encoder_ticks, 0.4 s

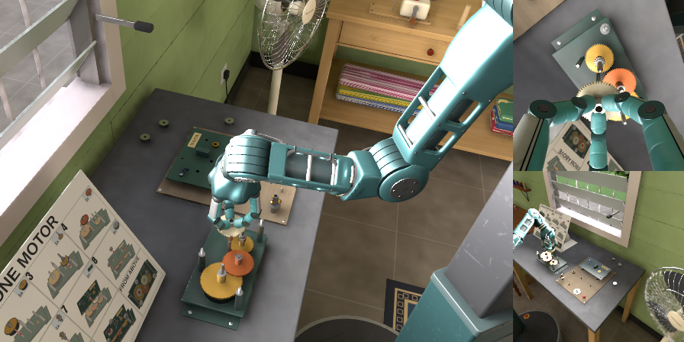R joints -77 10 99 -40 -101 -105, 231 354 143, -1 0 -100, -99 16 1, 9, tips 0 -12 151, 11 6 151, -11 6 151. Torso joints 811. Base. Camera -334 617 892, 63 -34 -70, -40 -91 9
1177,2163,3171,1591,900,858,9,0,-12,151,11,6,151,-11,6,151,811,0,0,2048

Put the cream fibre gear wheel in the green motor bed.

1172,2169,3146,1584,904,864,0,0,-2,145,-5,-3,141,4,-2,141,811,0,0,2048
